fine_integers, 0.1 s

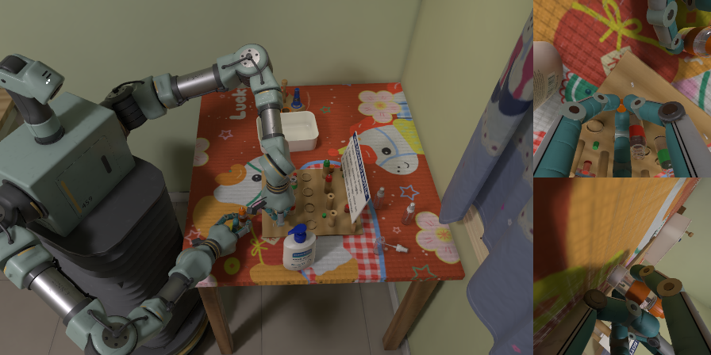R 394 203 21, 1 92 -40, 0 40 92, 29, tips 0 28 102, 19 8 152, -18 5 151. L 499 246 65, 0 0 -100, -99 -12 0, 7, tips 0 10 146, 10 -6 146, -11 -6 146. Base. Camera 836 -369 1102, -33 54 -77, 87 48 -3
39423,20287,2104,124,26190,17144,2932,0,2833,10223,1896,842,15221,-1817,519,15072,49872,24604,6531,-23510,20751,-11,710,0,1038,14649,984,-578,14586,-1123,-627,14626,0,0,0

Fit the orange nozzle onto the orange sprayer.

39391,20307,1860,159,26248,17085,1457,0,2826,10226,-37,70,14361,-114,169,14447,43966,22803,10386,-23524,20763,27,0,0,205,14238,-9,-53,14013,-66,10,14030,-12,10,1
